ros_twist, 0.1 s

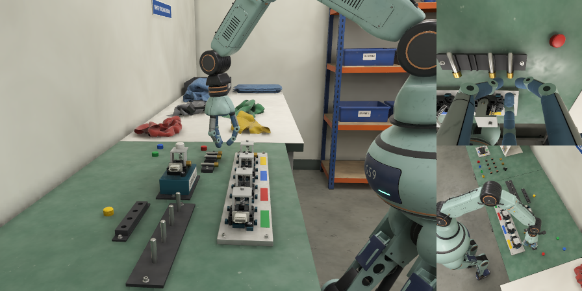R 392 -352 52, -7 2 -100, -70 -71 3, 24, tips 0 -20 147, 17 10 147, -17 10 146. Base. Camera 576 793 364, -14 -95 -27, -99 15 -2

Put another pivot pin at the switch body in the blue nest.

twist: {linear: {x: -0.006, y: -0.002, z: -0.089}, angular: {x: 0.00, y: 0.00, z: 0.00}}
gripper: {position: 0.024}
thumb: {thumb_x: 0.000, thumb_y: 0.000, thumb_z: 0.000}
index: {index_x: 0.000, index_y: 0.000, index_z: 0.000}
middle: {middle_x: 0.000, middle_y: 0.000, middle_z: 0.000}
cmd_vel: {linear: {x: 0.000, y: 0.000}, angular: {z: 0.00}}
